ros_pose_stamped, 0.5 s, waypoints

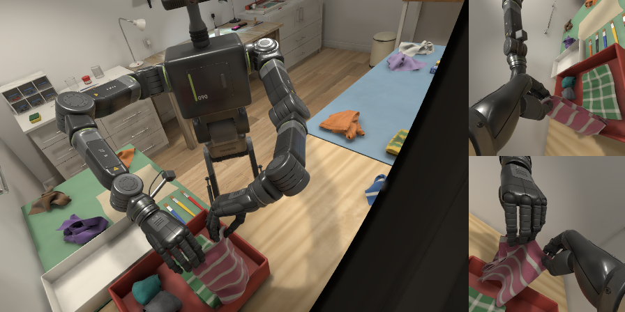R 673 -113 1068, 36 30 -88, 68 56 47, 0, tips 17 46 121, 22 61 126, 4 58 125, -12 53 122, -28 55 109. L 623 -41 1067, 28 -39 -88, 39 88 -26, 0, tips 17 -43 122, 20 -59 126, 4 -57 125, -14 -56 123, -27 -54 110. Base. Camera 1012 23 1619, -77 0 -64, 14 98 -17
right_pose: {position: {x: 0.6729, y: -0.1131, z: 1.0677}, orientation: {x: 0.414, y: 0.878, z: 0.219, w: 0.100}}
right_gripper: {position: 0.0000}
right_thumb: {thumb_x: 0.0166, thumb_y: 0.0457, thumb_z: 0.1211}
right_index: {index_x: 0.0217, index_y: 0.0606, index_z: 0.1259}
right_middle: {middle_x: 0.0039, middle_y: 0.0576, middle_z: 0.1250}
right_ring: {ring_x: -0.0121, ring_y: 0.0529, ring_z: 0.1219}
right_little: {little_x: -0.0278, little_y: 0.0549, little_z: 0.1094}
left_pose: {position: {x: 0.6234, y: -0.0412, z: 1.0665}, orientation: {x: 0.173, y: 0.953, z: -0.171, w: 0.178}}
left_gripper: {position: 0.0002}
left_thumb: {thumb_x: 0.0168, thumb_y: -0.0429, thumb_z: 0.1221}
left_index: {index_x: 0.0205, index_y: -0.0594, index_z: 0.1258}
left_middle: {middle_x: 0.0044, middle_y: -0.0568, middle_z: 0.1246}
left_ring: {ring_x: -0.0135, ring_y: -0.0564, ring_z: 0.1235}
left_little: {little_x: -0.0271, little_y: -0.0542, little_z: 0.1097}
base: {forward: 0.0000, left: 0.0000, turn_left: 0.000}

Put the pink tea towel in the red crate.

right_pose: {position: {x: 0.6731, y: -0.1143, z: 1.0567}, orientation: {x: 0.417, y: 0.877, z: 0.216, w: 0.103}}
right_thumb: {thumb_x: 0.0171, thumb_y: 0.0583, thumb_z: 0.1152}
right_index: {index_x: 0.0203, index_y: 0.0461, index_z: 0.1206}
right_middle: {middle_x: 0.0043, middle_y: 0.0519, middle_z: 0.1223}
right_ring: {ring_x: -0.0121, ring_y: 0.0528, ring_z: 0.1219}
right_little: {little_x: -0.0278, little_y: 0.0548, little_z: 0.1094}
left_pose: {position: {x: 0.6245, y: -0.0396, z: 1.0583}, orientation: {x: 0.196, y: 0.943, z: -0.173, w: 0.204}}
left_gripper: {position: 0.0000}
left_thumb: {thumb_x: 0.0177, thumb_y: -0.0588, thumb_z: 0.1151}
left_index: {index_x: 0.0207, index_y: -0.0455, index_z: 0.1206}
left_middle: {middle_x: 0.0047, middle_y: -0.0521, middle_z: 0.1225}
left_ring: {ring_x: -0.0125, ring_y: -0.0499, ring_z: 0.1206}
left_little: {little_x: -0.0272, little_y: -0.0540, little_z: 0.1097}
